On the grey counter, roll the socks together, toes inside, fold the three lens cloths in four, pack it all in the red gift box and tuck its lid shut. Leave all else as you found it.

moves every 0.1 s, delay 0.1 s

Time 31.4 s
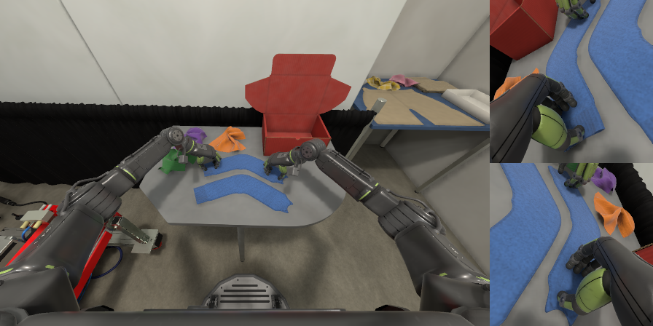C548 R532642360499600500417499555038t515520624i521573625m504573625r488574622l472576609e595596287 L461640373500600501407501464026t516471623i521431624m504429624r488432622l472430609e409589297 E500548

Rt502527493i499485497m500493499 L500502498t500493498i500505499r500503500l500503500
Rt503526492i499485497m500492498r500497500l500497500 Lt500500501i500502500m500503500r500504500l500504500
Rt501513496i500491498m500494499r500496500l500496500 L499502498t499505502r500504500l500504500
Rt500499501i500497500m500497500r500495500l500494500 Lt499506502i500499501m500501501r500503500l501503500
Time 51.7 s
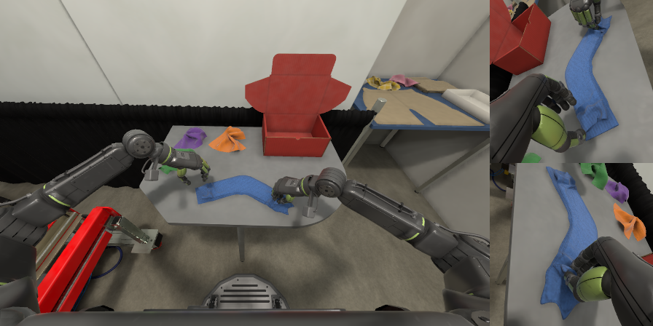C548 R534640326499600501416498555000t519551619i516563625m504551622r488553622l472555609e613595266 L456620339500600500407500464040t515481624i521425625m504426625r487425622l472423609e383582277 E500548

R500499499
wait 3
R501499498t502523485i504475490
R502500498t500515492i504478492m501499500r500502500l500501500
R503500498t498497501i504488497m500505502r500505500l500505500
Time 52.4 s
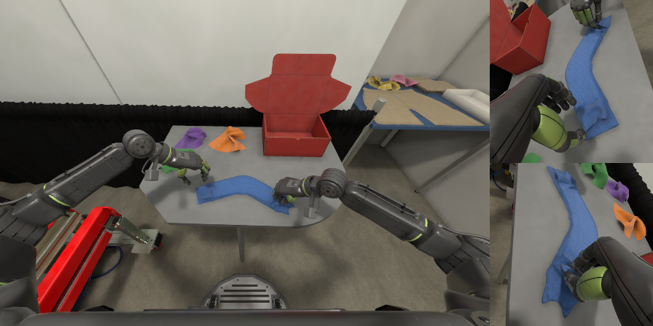C548 R535640326499600501416499555000t519551619i516563625m504551622r488553622l472555609e614594266 L456620339500600500407500464040t515481624i521425625m504426625r487425622l472423609e383582277 E500548

R503499498t496481505i504498499m500511503r500509500l500508500
R502499497t494478505i502501499m500512503r500509500
R502500497t494478505i502503500m500511503l500507500
R503500498t498487502i501506501m500506501r500506500l500506500
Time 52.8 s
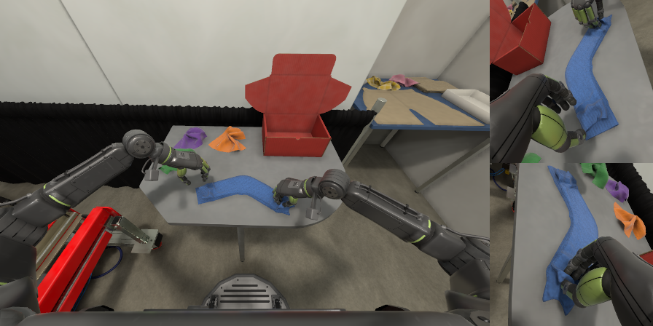C548 R536640325499600501416498555017t515531624i521562625m504563625r488563621l472564609e615594265 L456620339500600500407500464040t515481624i521425625m504426625r487425622l472423609e383582277 E500548

R503499498i500506500m500505500r500506500l501507500
R502499498
R502499498t501498500i500504500m500504500r500504500l500505500
R502499498t501497499i500504500m500504500r500504500l500504500
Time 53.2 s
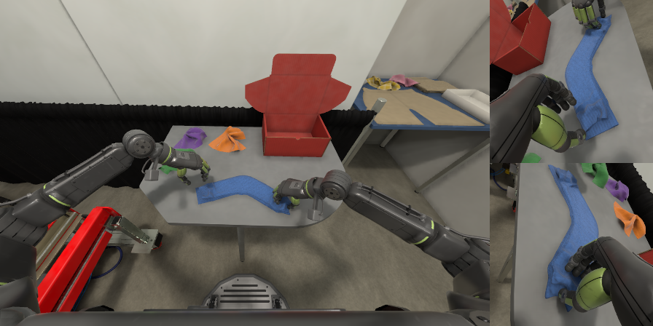C548 R537640325499600501416498555028t514525625i521568625m504568625r488569621l473570609e615593264 L456620339500600500407500464040t515481624i521425625m504426625r487425622l472423609e383582277 E500548

R502498497t501496499i500505500m500505500r500505500l500505500
R503498497t500496500m500504500l500504500
Ri500503500
hold
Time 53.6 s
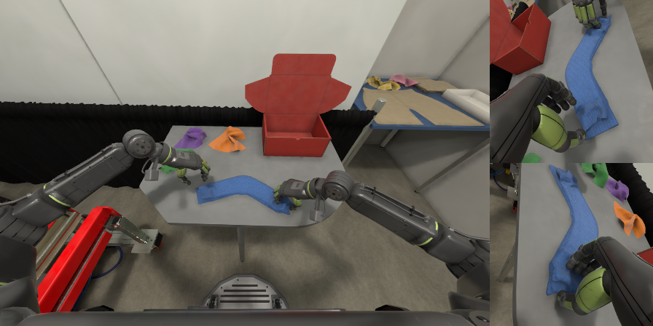C548 R538640324499600501417498555038t515520624i521573625m504573625r488574622l472576609e616592263 L456620339500600500407500464040t515481624i521425625m504426625r487425622l472423609e383582277 E500548

R501499499
hold
R500499499
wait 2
R501497498501500501500
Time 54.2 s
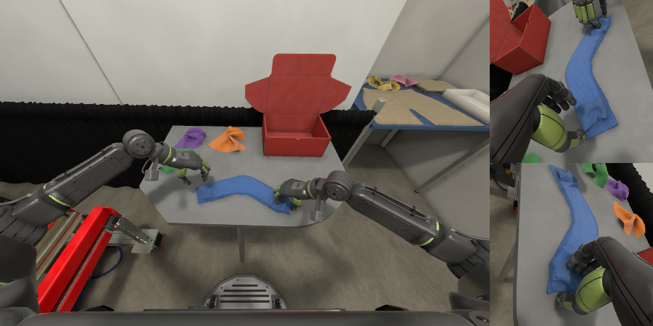C548 R538640324499600501416498555039t515520625i521574625m504574625r488574622l472576609e617592263 L456620339500600500407500464040t515481624i521425625m504426625r487425622l472423609e383582277 E500548

R502494497502500502500m500501500r500501500l500501500
R502493497502500503500
R502493497502500503500
R502493498502500503500
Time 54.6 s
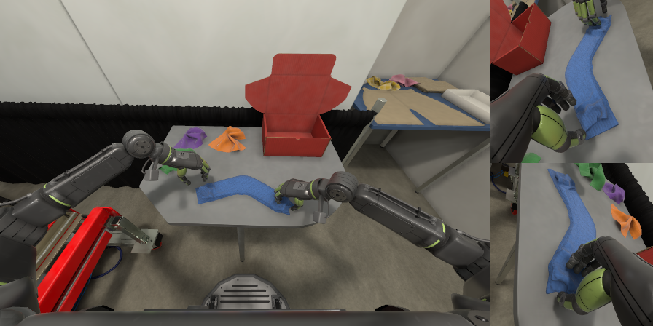C548 R538638323496600503417495555039t515520625i521574625m504574625r488575622l472577609e619590261 L456620339500600500407500464040t515481624i521425625m504426625r487425622l472423609e383582277 E500548

R501493498501500503500
R501495498
hold
hold
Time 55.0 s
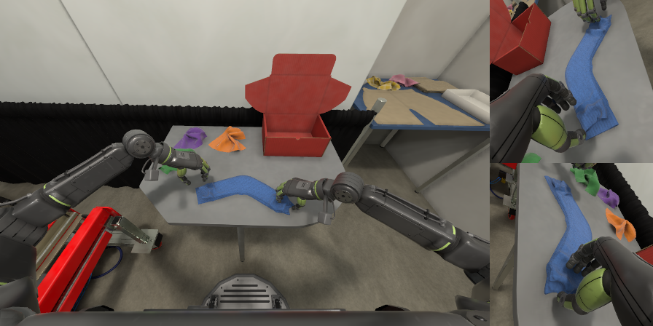C548 R539636323492600505417491555040t515520625i521574625m504574625r488575622l472577609e620589259 L456620339500600500407500464040t515481624i521425625m504426625r487425622l472423609e383582277 E500548

hold
R500502499
R500504500
R500505500
R500505499
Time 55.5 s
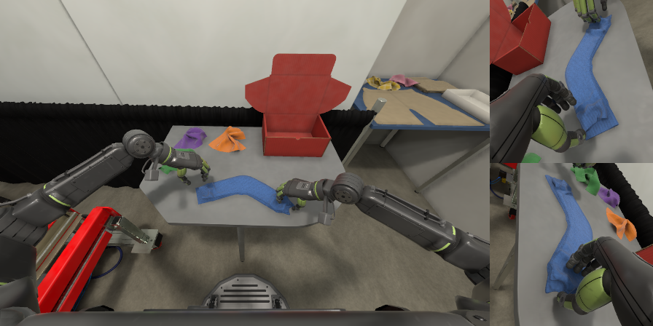C548 R539637323492600505417491555040t515520625i521574625m504574625r488575622l472577609e620590259 L456620339500600500407500464040t515481624i521425625m504426625r487425622l472423609e383582277 E500548

R500505499
R500505499
hold
R500500500
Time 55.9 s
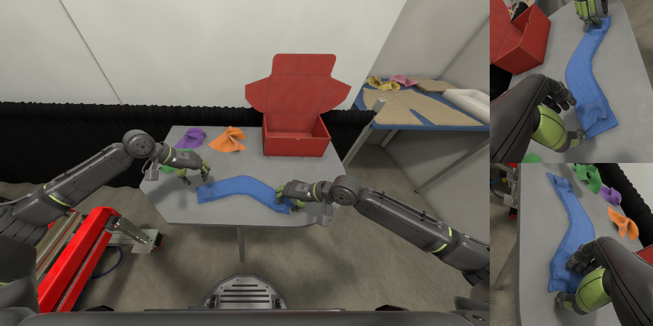C548 R539640323492600504417491555040t515520625i521574625m504574625r488575622l472577609e619590259 L456620339500600500407500464040t515481624i521425625m504426625r487425622l472423609e383582277 E500548

hold
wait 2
R500499499
R500500499
R500501499
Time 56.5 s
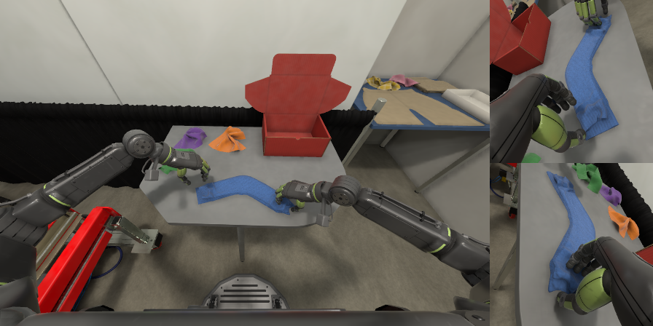C548 R539640323492600505417491555040t515520625i521574625m504574625r488575622l472577609e619591259 L456620339500600500407500464040t515481624i521425625m504426625r487425622l472423609e383582277 E500548

R500502499
hold
R499501499
R499502499
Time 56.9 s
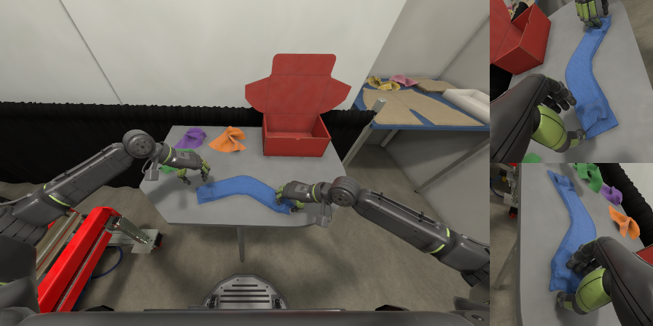C548 R539641323493600505417491555040t515520625i521574625m504574625r488575622l472577609e619591259 L456620339500600500407500464040t515481624i521425625m504426625r487425622l472423609e383582277 E500548

R500502499
R500502499
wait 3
R500502499501500501500t500504499i500499500m500499500r500494500l500494500
R499501499t501512498i500495500m500497500
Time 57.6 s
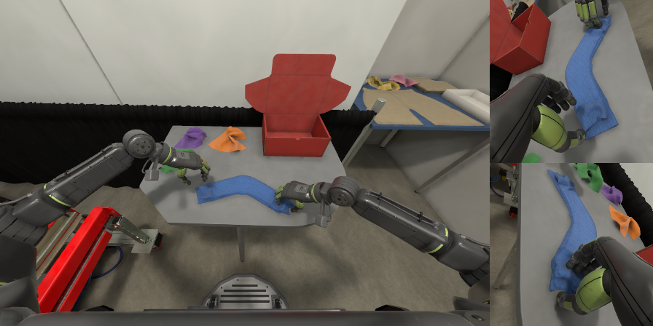C548 R539641323493600505417491555040t515519625i521574625m504574625r488575622l472577609e619591259 L456620339500600500407500464040t515481624i521425625m504426625r487425622l472423609e383582277 E500548

R499501500502500502500t502522495i500490499m500494499
R499501500502500503500t503533489i499483496m500491498r500498500
R500499499502500503500t503527489i499484495m500490497r500497500l500497500
R499499499t502517493i499488496m500491498r500495500l500495500
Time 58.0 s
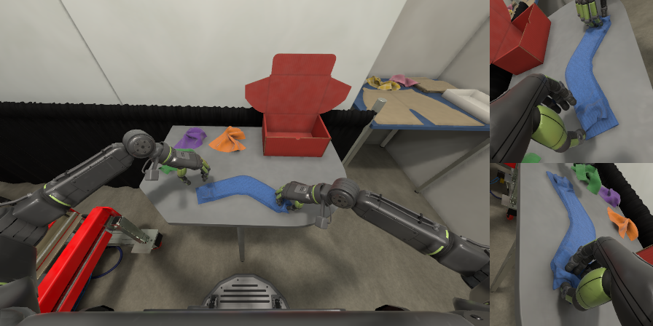C548 R538642323490599507417488555012t517539620i521564624m504569624r488569622l472571609e619591258 L456620339500600500407500464040t515481624i521425625m504426625r487425622l472423609e383582277 E500548

R499500500501500502500t498480507i501507502m500500502r500498500l500498500
R499501500502500503500t499489506i500502502m500503502r500495500l500495500
R499502500t500501501i500495499m500500501
R499502500501500502500t502521491i500486496m500494498r500496500l500496500
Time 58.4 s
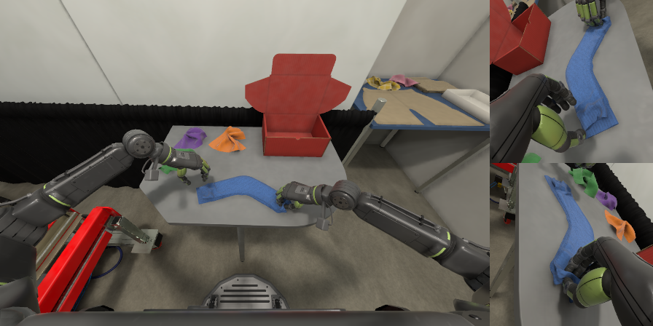C548 R538642324486599509418484554011t516538622i521564624m504564624r488565622l472567609e619591257 L456620339500600500407500464040t515481624i521425625m504426625r487425622l472423609e383582277 E500548

R499502500501500502500t504531482i500480492m501489496r500497500l500497500
R499501500501500502500t503525486i499484494r500497500
R499501499501500502500i499483494l501498500
R499501499502500502500t504522488i498482493m500494498r500498500l501498500
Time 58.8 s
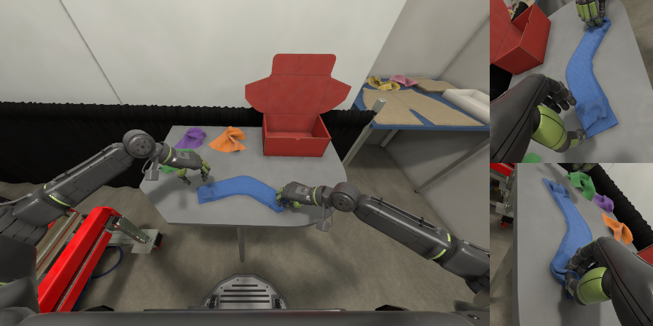C548 R537642324484598511418480554000t516549618i522560624m505559623r488560622l472562609e619592256 L456620339500600500407500464040t515481624i521425625m504426625r487425622l472423609e383582277 E500548

R499501500502500502500t504522487i499480492m500493498r500498500l500497500
R499501500501500502500t504523486m500492497r500498500
R499501500501500502500t504523486i499479491m500491497r500498500l500498500
R499501499501500502500
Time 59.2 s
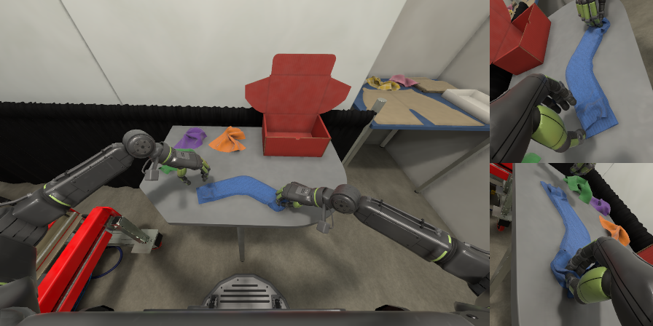C548 R536642325480597513419476554000t516550619i521561624m504559623r488557622l472559609e620592255 L456620339500600500407500464040t515481624i521425625m504426625r487425622l472423609e383582277 E500548

R499501499i498478491l500499500
Rt503523486r500499500l500499500
R500502499500500500500m501491497l500499500
Ri496478491r500499500l500499500
